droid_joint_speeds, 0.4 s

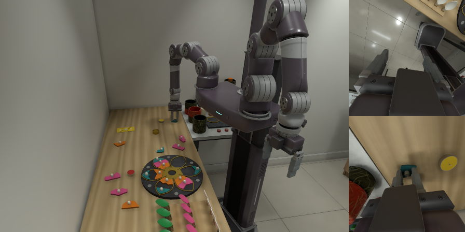R joints 84 67 21 93 -2 0 -148, 94 -522 824, 0 1 -100, 91 -41 -1, 26. L joints 70 -12 46 120 0 25 -70, 140 406 1098, 0 0 -100, 0 -100 0, 94. Torso joints 861. Base. Camera 705 793 1574, -37 -81 -45, -91 42 0

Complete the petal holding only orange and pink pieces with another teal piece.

[0.00, -0.02, 0.07, -0.06, -0.02, 0.01, 0.02, 0.92, 0.00, 0.01, -0.02, 0.01, 0.00, 0.00, 0.00, 0.00, -0.002, 0.000, 0.000, 0.000]
